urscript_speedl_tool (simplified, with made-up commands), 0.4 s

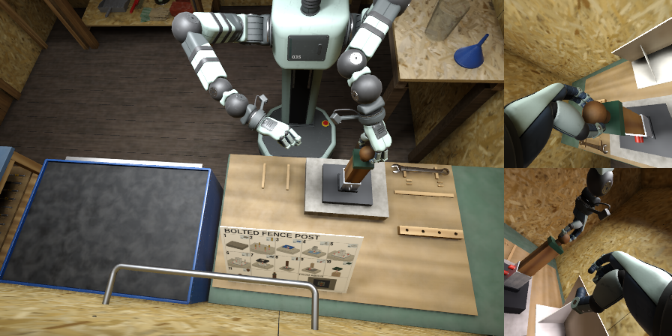R 51 779 396, 50 79 -36, 64 -62 -45, 20, tips 14 17 90, 14 62 92, 5 36 62, -8 34 56. L 266 773 359, 0 100 1, -53 -1 85, 36, tips 13 -14 104, 20 -63 105, 5 -63 104, -8 -34 54. Base. Camera 1136, -8 92 39, 100 9 0

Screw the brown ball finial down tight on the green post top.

right: speedl(in_tool([0.000, 0.001, 0.002, 0.00, 0.00, 0.00]), a=5)
right: rq_move(193)
right: set_thumb([0.000, 0.000, 0.000])
right: set_index([0.000, 0.000, 0.000])
right: set_middle([0.000, 0.000, 0.000])
right: set_ring([0.000, 0.000, 0.000])
left: speedl(in_tool([0.001, 0.002, 0.000, 0.00, 0.00, 1.99]), a=5)
left: rq_move(189)
left: set_thumb([-0.005, 0.027, 0.015])
left: set_index([0.002, -0.012, 0.005])
left: set_middle([0.000, -0.011, 0.007])
left: set_ring([0.000, 0.000, -0.006])
set_base([0.000, 0.000, 0.000])
